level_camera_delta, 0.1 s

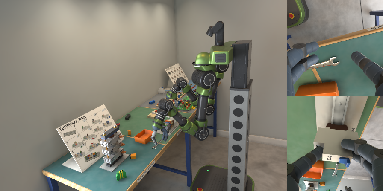R 153 651 1580, -16 95 -28, 94 6 -33, 33, tips 0 -26 145, 12 18 144, -12 30 147. L 36 697 1196, 0 100 0, -79 0 -62, 53, tips 0 35 146, 12 -34 147, -12 -35 146. Base. Camera 779, -3 31 95, 99 10 0

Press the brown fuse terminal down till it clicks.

R499539498500500500484t500509498i500500500m500484496 L500500500500500500499t500500500i500501500m500500500 B500500500
